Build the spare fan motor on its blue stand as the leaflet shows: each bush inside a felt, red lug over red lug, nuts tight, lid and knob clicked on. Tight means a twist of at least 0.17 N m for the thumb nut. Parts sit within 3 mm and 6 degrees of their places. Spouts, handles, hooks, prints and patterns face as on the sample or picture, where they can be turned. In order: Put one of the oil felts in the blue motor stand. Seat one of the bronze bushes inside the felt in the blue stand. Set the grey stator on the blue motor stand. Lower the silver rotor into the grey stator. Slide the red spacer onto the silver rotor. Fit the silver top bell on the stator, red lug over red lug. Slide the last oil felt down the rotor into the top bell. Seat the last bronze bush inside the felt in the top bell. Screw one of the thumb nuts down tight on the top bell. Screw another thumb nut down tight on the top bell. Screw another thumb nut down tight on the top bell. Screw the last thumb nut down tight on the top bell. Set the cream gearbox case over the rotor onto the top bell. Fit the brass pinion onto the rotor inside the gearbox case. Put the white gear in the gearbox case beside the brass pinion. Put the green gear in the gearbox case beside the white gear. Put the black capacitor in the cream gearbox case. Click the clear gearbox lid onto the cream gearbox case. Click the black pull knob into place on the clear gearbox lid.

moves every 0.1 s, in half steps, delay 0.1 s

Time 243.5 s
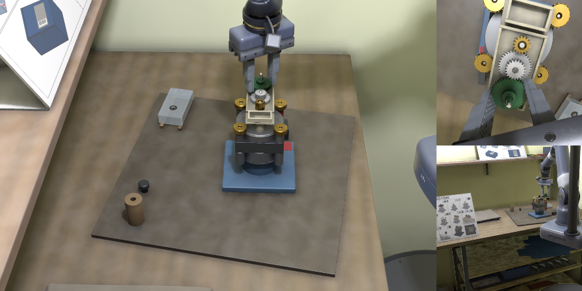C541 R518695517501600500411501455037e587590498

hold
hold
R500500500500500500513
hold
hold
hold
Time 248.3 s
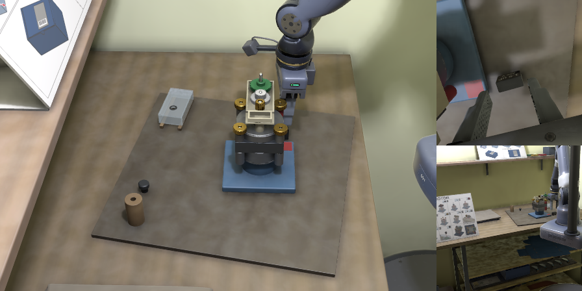C541 R532722529492600500496500600046e581594508

R500500500498498530500
R500502502500500524500
R502506502501500514500
R502510500500500506500
R500512500
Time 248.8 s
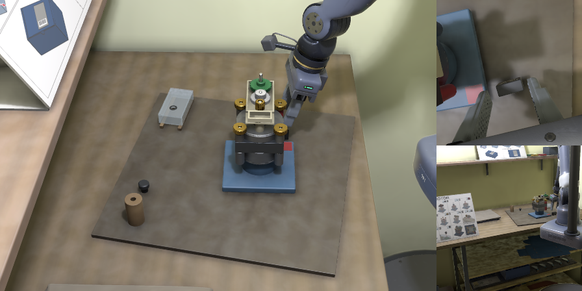C541 R532722529472596500495499600046e586592509

R500512500498500502500
R500510500
R502510500500500502500
R500510500
R500510500
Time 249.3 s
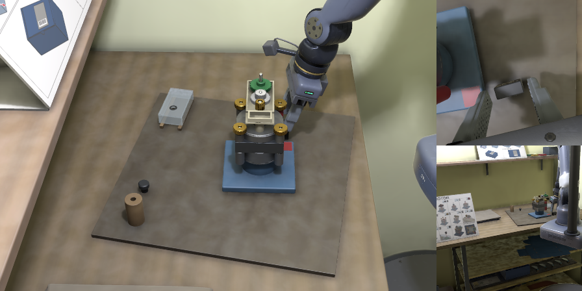C541 R532726529470596499496500600046e583594511

R500510500
R502512500
R502512500
R500510500
R500510500
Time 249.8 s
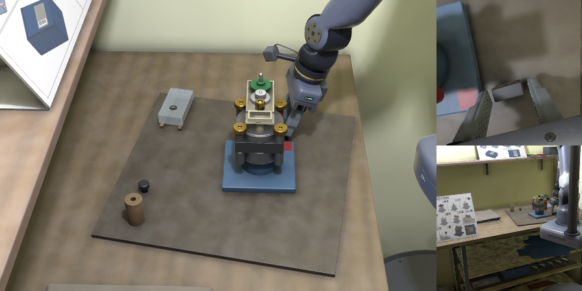C541 R532729529470596499496500600046e581596512

R500510500
R500506500
hold
R502500500
R502500500500500500460
R502500500500500500460
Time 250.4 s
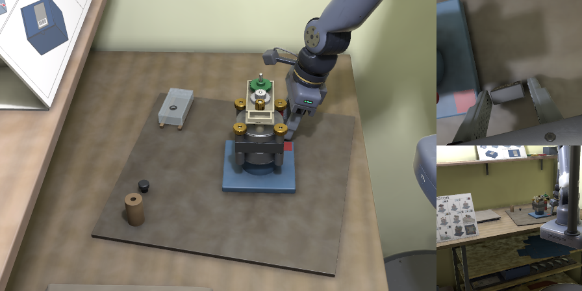C541 R532731529470596499496500600046e579597513

R500498500500500500460
R500498500500500500490
R500500500500500500490
R500500500500500500490
hold
hold
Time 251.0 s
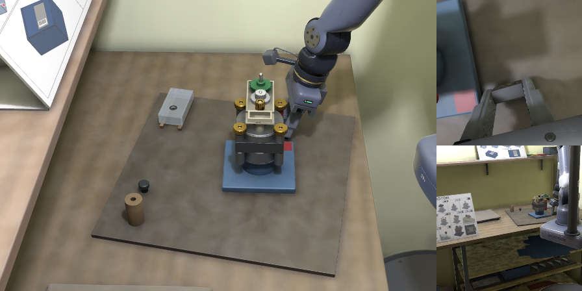C541 R532731529470596499496500600035e579597513

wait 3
R502482500
R502460500
R502430498
R500404498
R500386498
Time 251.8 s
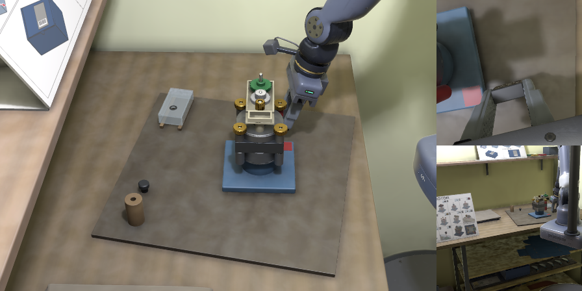C541 R532722529470595499496500600035e586592509

R500380498
R500382498
R500392496500496500500
R495418488502484498500
R488444475502468494500
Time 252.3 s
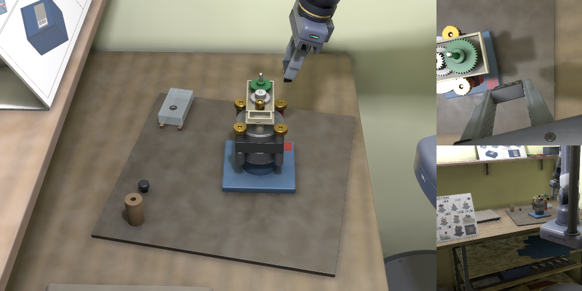C541 R532691528470595499495499600035e608583497

R478462458503446492500
R473468442503428492500
R471474434501418492500
R471478434500416494500
R473488442498424496500
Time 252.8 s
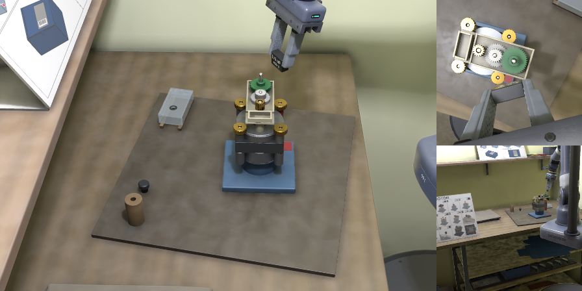C541 R526680516481597489444498583035e607583495

R478498450494434498500
R480512455494442500500
R481524459494446500500
R483532459492448503500
R483536461492450505500
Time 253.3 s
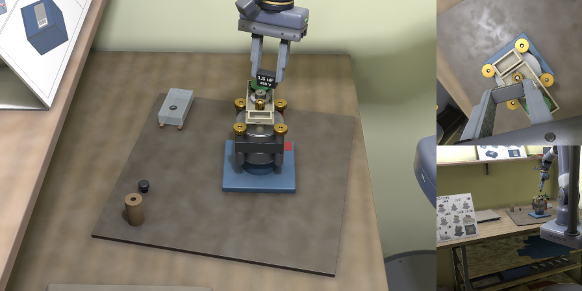C541 R520681502494597477406502534035e596586496

R488532471494464502500
R493524483496478502500
R497512492498490502500
hold
hold
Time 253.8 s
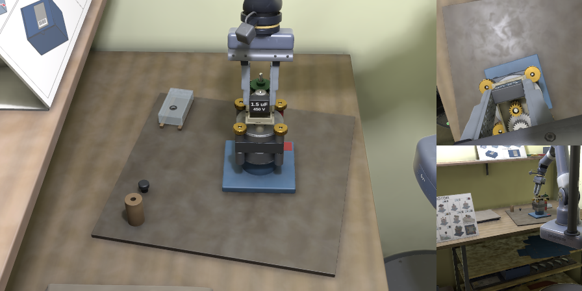C541 R516688495500596471400501505035e588589496

R502500502498500500500
R502504504
R504508504
R504510504
R502510502
